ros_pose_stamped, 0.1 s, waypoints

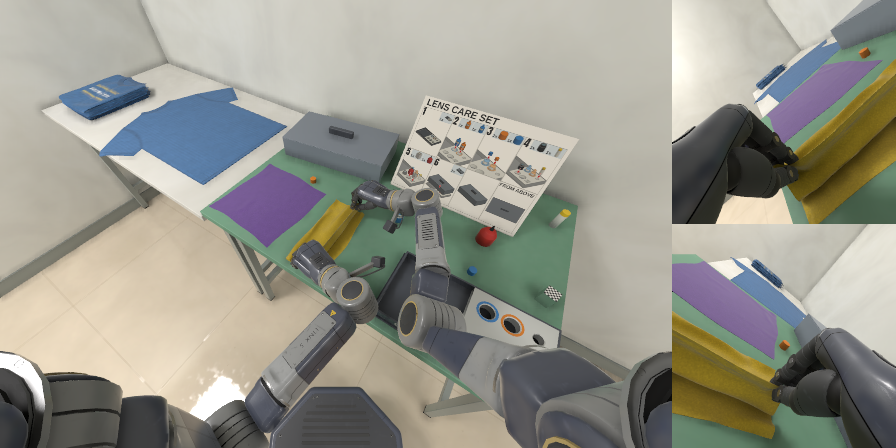R 661 -64 887, 30 37 -88, 54 69 48, 0, tips 14 44 125, 22 52 126, 4 52 127, -12 49 121, -28 50 109. L 468 70 892, 38 30 -87, -68 -55 -49, 0, tips 15 -39 125, 22 -52 126, 4 -49 126, -12 -49 121, -27 -49 110. Base. Head 0 52. Camera 109 0 1498, 62 0 -78, 0 -100 0
right_pose: {position: {x: 0.6614, y: -0.0636, z: 0.8875}, orientation: {x: 0.318, y: 0.915, z: 0.233, w: 0.082}}
right_gripper: {position: 0.0000}
right_thumb: {thumb_x: 0.0139, thumb_y: 0.0440, thumb_z: 0.1248}
right_index: {index_x: 0.0221, index_y: 0.0519, index_z: 0.1261}
right_middle: {middle_x: 0.0039, middle_y: 0.0522, middle_z: 0.1267}
right_ring: {ring_x: -0.0120, ring_y: 0.0493, ring_z: 0.1205}
right_little: {little_x: -0.0280, little_y: 0.0495, little_z: 0.1088}
left_pose: {position: {x: 0.4684, y: 0.0704, z: 0.8916}, orientation: {x: -0.872, y: 0.420, z: -0.111, w: 0.225}}
left_gripper: {position: 0.0000}
left_thumb: {thumb_x: 0.0148, thumb_y: -0.0394, thumb_z: 0.1251}
left_index: {index_x: 0.0220, index_y: -0.0516, index_z: 0.1260}
left_middle: {middle_x: 0.0041, middle_y: -0.0490, middle_z: 0.1255}
left_ring: {ring_x: -0.0121, ring_y: -0.0489, ring_z: 0.1208}
left_little: {little_x: -0.0271, little_y: -0.0487, little_z: 0.1095}
base: {forward: 0.0000, left: 0.0000, turn_left: 0.000}
head: {pan: 0.000, tilt: 0.900}

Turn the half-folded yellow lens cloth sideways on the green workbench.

right_pose: {position: {x: 0.6517, y: -0.0794, z: 0.8690}, orientation: {x: 0.316, y: 0.911, z: 0.249, w: 0.090}}
right_thumb: {thumb_x: 0.0167, thumb_y: 0.0598, thumb_z: 0.1194}
right_index: {index_x: 0.0202, index_y: 0.0411, index_z: 0.1220}
right_middle: {middle_x: 0.0046, middle_y: 0.0458, middle_z: 0.1239}
right_ring: {ring_x: -0.0120, ring_y: 0.0494, ring_z: 0.1205}
right_little: {little_x: -0.0279, little_y: 0.0494, little_z: 0.1087}
left_pose: {position: {x: 0.4571, y: 0.0562, z: 0.8721}, orientation: {x: -0.871, y: 0.415, z: -0.113, w: 0.237}}
left_thumb: {thumb_x: 0.0162, thumb_y: -0.0581, thumb_z: 0.1183}
left_index: {index_x: 0.0201, index_y: -0.0399, index_z: 0.1214}
left_middle: {middle_x: 0.0044, middle_y: -0.0452, middle_z: 0.1237}
left_ring: {ring_x: -0.0121, ring_y: -0.0481, ring_z: 0.1208}
left_little: {little_x: -0.0275, little_y: -0.0492, little_z: 0.1095}
base: {forward: 0.0001, left: 0.0001, turn_left: 0.000}
head: {pan: 0.002, tilt: 0.898}
